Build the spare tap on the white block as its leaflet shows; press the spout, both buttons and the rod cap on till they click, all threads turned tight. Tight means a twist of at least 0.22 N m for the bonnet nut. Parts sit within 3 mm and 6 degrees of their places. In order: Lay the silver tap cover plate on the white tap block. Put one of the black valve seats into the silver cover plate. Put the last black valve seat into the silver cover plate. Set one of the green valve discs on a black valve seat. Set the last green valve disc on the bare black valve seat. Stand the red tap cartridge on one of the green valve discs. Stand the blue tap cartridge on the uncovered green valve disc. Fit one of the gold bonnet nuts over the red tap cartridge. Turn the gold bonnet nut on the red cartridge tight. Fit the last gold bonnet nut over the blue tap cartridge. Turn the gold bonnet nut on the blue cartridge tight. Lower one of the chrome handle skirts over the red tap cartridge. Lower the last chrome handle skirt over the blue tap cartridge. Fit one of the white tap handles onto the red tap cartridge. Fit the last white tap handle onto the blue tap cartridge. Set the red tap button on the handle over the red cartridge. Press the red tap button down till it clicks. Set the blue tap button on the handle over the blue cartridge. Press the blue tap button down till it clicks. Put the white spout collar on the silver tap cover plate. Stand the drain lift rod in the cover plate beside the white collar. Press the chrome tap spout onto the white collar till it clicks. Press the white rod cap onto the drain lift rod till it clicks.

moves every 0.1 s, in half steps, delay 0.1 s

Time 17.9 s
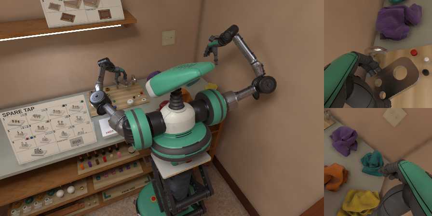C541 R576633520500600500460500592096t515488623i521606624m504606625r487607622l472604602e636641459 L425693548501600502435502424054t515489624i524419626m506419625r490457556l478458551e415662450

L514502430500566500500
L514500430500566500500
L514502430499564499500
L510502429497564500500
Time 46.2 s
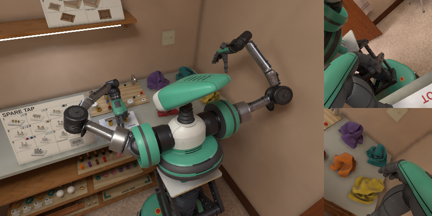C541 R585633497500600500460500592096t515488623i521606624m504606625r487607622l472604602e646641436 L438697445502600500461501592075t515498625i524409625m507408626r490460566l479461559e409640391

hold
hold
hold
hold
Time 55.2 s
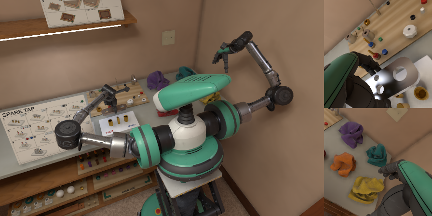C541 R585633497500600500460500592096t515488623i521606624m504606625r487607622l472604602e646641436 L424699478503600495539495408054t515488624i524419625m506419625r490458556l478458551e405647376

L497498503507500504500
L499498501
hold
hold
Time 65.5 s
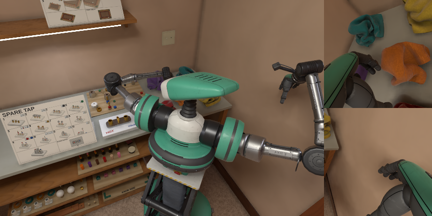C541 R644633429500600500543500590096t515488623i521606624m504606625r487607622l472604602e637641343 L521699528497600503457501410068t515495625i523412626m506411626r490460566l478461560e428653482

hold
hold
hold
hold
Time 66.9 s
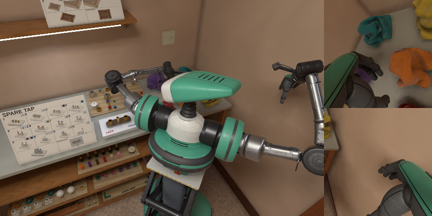C541 R644633429500600500543500590096t515488623i521606624m504606625r487607622l472604602e637641343 L521685528497600502468501405035t515479625i523428626m506429626r490460566l478461560e432648483

L449428506499472498500t500498499i500503499m500503499
L419458510500472500500t500490498i500506499m500505498r500500498l501500498
L397494511498472501500t500498500i500501500m500501500r499500500l501500500
L393520512498470501500t500493498i500503499m500503499r500500499l500500499
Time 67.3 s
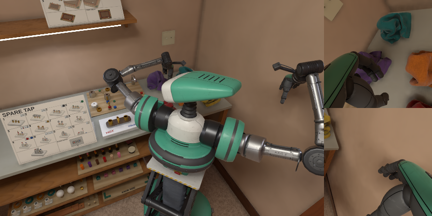C541 R644634429500600500543500590096t515488623i521606624m504606625r487607622l472604602e637641343 L509673530497600502487501401025t516473624i523433625m506433624r490460565l479461559e426649478

L391532513500470500500t499503501i500497500m500497501r500500501l500500501
L393534512500470500500
L393532512500470500500
L393532512500470500500
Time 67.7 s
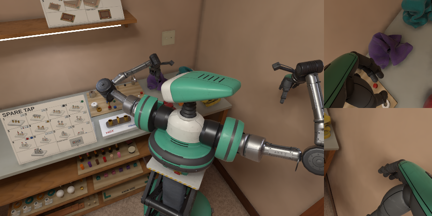C541 R644633429500600500543500590096t515488623i521606624m504606625r487607622l472604602e637641343 L487679532498600501508501400028t515474624i523432625m506431625r490460566l479461560e417661469

L395534518498470501500
L398536526498470501500e486544463
L404538539500470500500
L410540550500472500500
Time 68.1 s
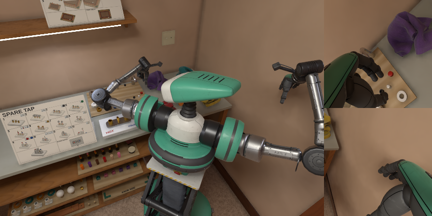C541 R644633429500600500543500590096t515488623i521606624m504606625r487607622l472604602e637641343 L466686537498600500529500404029t515475625i523431625m506431625r490460566l479461560e413670460

L417542562500472500500
L424542572500470500500
L432542578501470502500
L436542580503470500500
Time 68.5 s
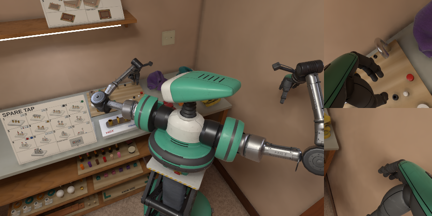C541 R644633429500600500543500590096t515488623i521606624m504606625r487607622l472604602e637641343 L449694550499600499548499412029t515475625i523431625m506431625r490460566l479461560e414669462

L437540582503470500500
L435540583503470500500
L435542583503470500500
L437542579503470500500
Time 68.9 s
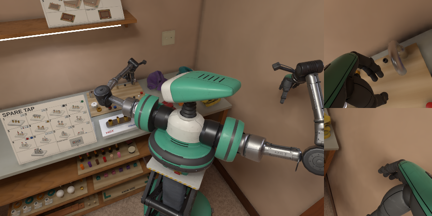C541 R644633429500600500543500590096t515488623i521606624m504606625r487607622l472604602e637641343 L436703566500600499566499425029t515475625i523431625m506431625r490460566l479461560e419663471

L444538571503474500500
L454536561503478500500
L469536545503482500500
L482534529503486500500
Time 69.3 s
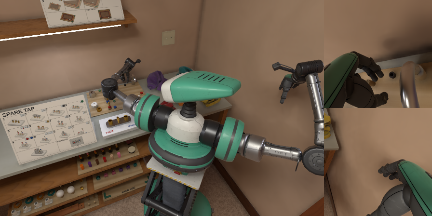C541 R644633429500600500543500590096t515488623i521606624m504606625r487607622l472604602e637641343 L426710578500600499577499436029t515475625i523431625m506431625r490460566l479461560e425659479

L494528515501490502500
L499520506501494502500
hold
hold
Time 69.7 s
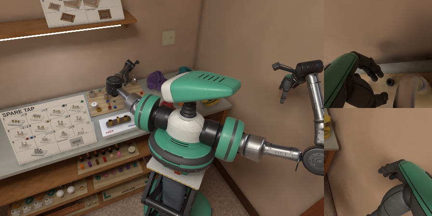C541 R644633429500600500543500590096t515488623i521606624m504606625r487607622l472604602e637641343 L423717582500600500582500442029t515475625i523431625m506431625r490460566l479461560e429659483

hold
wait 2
L500498500500498500500
L500494500500496500500
L500486500500492500500
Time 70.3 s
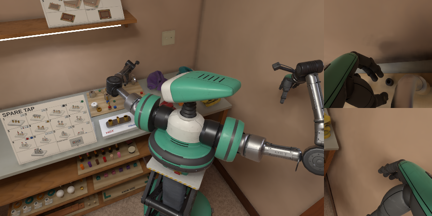C541 R644633429500600500543500590096t515488623i521606624m504606625r487607622l472604602e637641343 L423716582500600500582500443029t515475625i523431625m506431625r490460566l479461560e429659483

L500480500500488500500
L500472500500484500500
L500470503500480500500
L499490511500478500500
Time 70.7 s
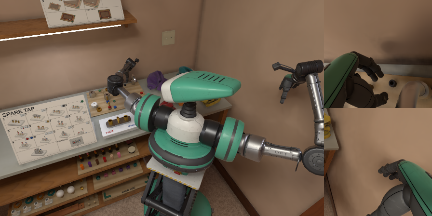C541 R644633429500600500543500590096t515488623i521606624m504606625r487607622l472604602e637641343 L423711583500600500588500452029t515475625i523431625m506431625r490460566l479461560e431658485

L498514517500476500500
L497528515500480500500
L499524511500484500500
L498516504500490500500
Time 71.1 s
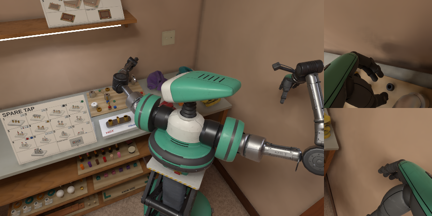C541 R644633429500600500543500590096t515488623i521606624m504606625r487607622l472604602e637641343 L423715585500600500594500465029t515475625i523431625m506431625r490460566l479461560e438658491

L498508501500494500500
L499504498500496500500
hold
L500500500
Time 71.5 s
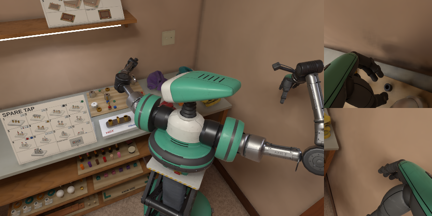C541 R644633429500600500543500590096t515488623i521606624m504606625r487607622l472604602e637641343 L423717586500600500595500469029t515475625i523431625m506431625r490460566l479461560e440659492

hold
L500500500
L500506500
L500512500
L500522500501500502500
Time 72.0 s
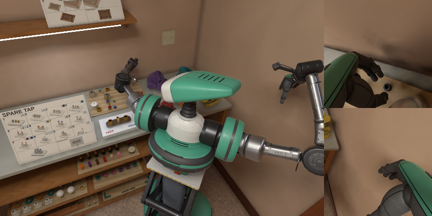C541 R644633429500600500543500590096t515488623i521606624m504606625r487607622l472604602e637641343 L423718586500600500595500469029t515475625i523431625m506431625r490460566l479461560e440659492

L498530501
L498530501e505504504
L500524500
L502514499
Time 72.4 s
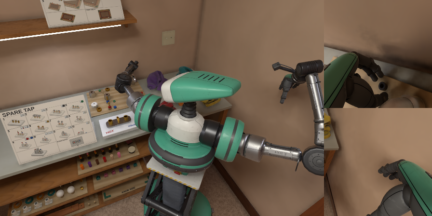C541 R644633429500600500543500590096t515488623i521606624m504606625r487607622l472604602e637641343 L422724586500600500595500469029t515475625i523431625m506431625r490460566l479461560e441661493

L502508499
L500504500
hold
hold
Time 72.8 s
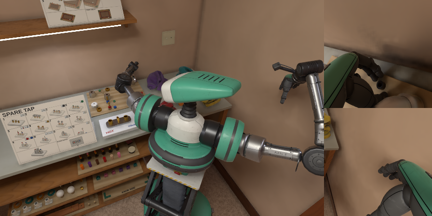C541 R644633429500600500543500590096t515488623i521606624m504606625r487607622l472604602e637641343 L423724586500600501595500469029t515475624i523431625m506431625r490460566l479461560e441661493

L500502500t500497500i500501500m500503500
Lt500494500i500507500m500508500
Li500510500m500505500
L497500500t501494500i500506501m500505500
Lt501495500i500504500m500504500
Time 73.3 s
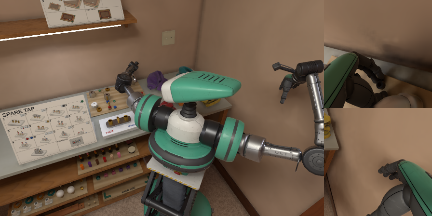C541 R644633429500600500543500590096t515488623i521606624m504606625r487607622l472604602e637641343 L423724586500600501595500468020t514472625i524437625m506437625r490460566l479461560e441661493

Lt500497500i500501500m500502500
Lt500495499i500503499m500502499r500500499l500500499
Lt501490497i499506499m500504498r500500497l500500497
L500498500t501488496i499507498m500506497
